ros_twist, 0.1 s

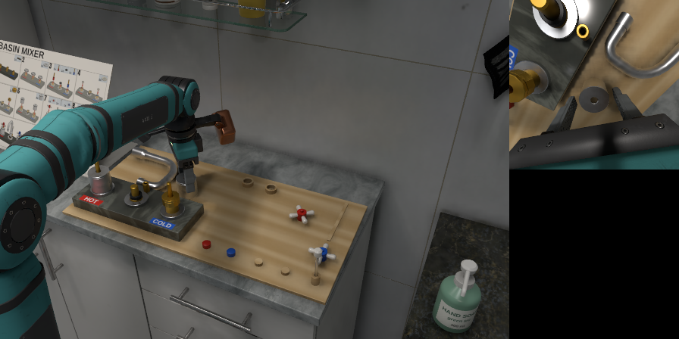R 636 -62 55, 0 0 -100, 85 52 0, 66. Base. Camera -285 -425 779, 80 17 -58, 20 -98 -1

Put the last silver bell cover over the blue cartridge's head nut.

twist: {linear: {x: 0.002, y: 0.000, z: -0.015}, angular: {x: 0.00, y: 0.00, z: 0.00}}
gripper: {position: 0.066}
cmd_vel: {linear: {x: 0.000, y: 0.000}, angular: {z: 0.00}}
